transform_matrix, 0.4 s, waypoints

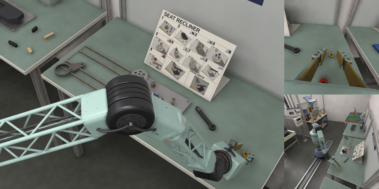R 497 -1014 942, 63 -50 -59, -62 -78 -1, 48. Base. Camera -339 -709 2242, 63 10 -77, 16 -99 0
matrix: 0.460 -0.624 0.631 0.497 -0.376 -0.781 -0.498 -1.014 0.804 -0.008 -0.595 0.942; gripper: 0.048
base: 0.000 0.000 0.000

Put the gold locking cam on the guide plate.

matrix: 0.455 -0.645 0.614 0.511 -0.383 -0.764 -0.519 -1.024 0.804 0.002 -0.595 0.915
